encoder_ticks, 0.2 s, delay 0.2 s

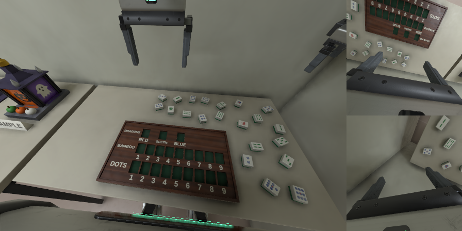R joints 92 45 -58 44 57 -100 -39, 583 -498 248, 21 -18 -96, -50 83 -26, 110. L joints 122 24 -94 94 -60 97 -109, 398 64 312, 0 0 -100, 0 100 0, 110. Torso joints 373. Base. Head 5 50. Camera 117 7 441, 64 5 -77, 9 -100 0
3090,2554,1383,2550,2692,913,1600,110,3436,2325,981,3118,1363,3155,804,110,373,0,0,2048,2104,2617

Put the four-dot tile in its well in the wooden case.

3116,2611,1191,2558,2895,934,1485,110,3437,2325,981,3117,1364,3156,804,110,372,0,0,2048,2104,2616
